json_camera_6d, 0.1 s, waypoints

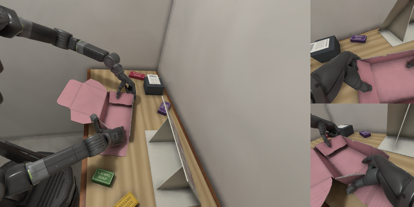R -220 142 846, -43 9 90, 89 -16 44, 67, tips 34 -9 118, 22 102 125, 6 44 74, -10 41 66, -20 39 59. L -168 -38 987, -17 96 22, -94 -9 -33, 61, tips 15 5 124, 15 -98 126, 6 -43 75, -10 -40 66, -21 -39 60. Base. Camera 716, 19 -74 -65
{"right": {"position": [-0.220, 0.142, 0.846], "rotation": [-0.185, -0.983, 0.015, 0.886, -0.161, 0.435], "gripper": 0.067, "thumb": [0.034, -0.009, 0.118], "index": [0.022, 0.102, 0.125], "middle": [0.006, 0.044, 0.074], "ring": [-0.010, 0.041, 0.066], "little": [-0.020, 0.039, 0.059]}, "left": {"position": [-0.168, -0.038, 0.987], "rotation": [0.294, 0.266, -0.918, -0.941, -0.089, -0.327], "gripper": 0.061, "thumb": [0.015, 0.005, 0.124], "index": [0.015, -0.098, 0.126], "middle": [0.006, -0.043, 0.075], "ring": [-0.010, -0.040, 0.066], "little": [-0.021, -0.039, 0.060]}, "base": [0.000, 0.000, 0.000]}

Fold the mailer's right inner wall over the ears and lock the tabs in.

{"right": {"position": [-0.226, 0.151, 0.852], "rotation": [-0.156, -0.987, 0.024, 0.871, -0.126, 0.475], "gripper": 0.066, "thumb": [0.034, -0.011, 0.117], "index": [0.018, 0.100, 0.125], "middle": [0.006, 0.044, 0.074], "ring": [-0.009, 0.040, 0.066], "little": [-0.021, 0.039, 0.060]}, "left": {"position": [-0.175, -0.024, 0.988], "rotation": [0.282, 0.277, -0.919, -0.939, -0.115, -0.323], "gripper": 0.056, "thumb": [0.015, 0.005, 0.124], "index": [0.015, -0.089, 0.128], "middle": [0.005, -0.046, 0.082], "ring": [-0.010, -0.040, 0.066], "little": [-0.021, -0.039, 0.060]}, "base": [0.000, 0.000, 0.001]}
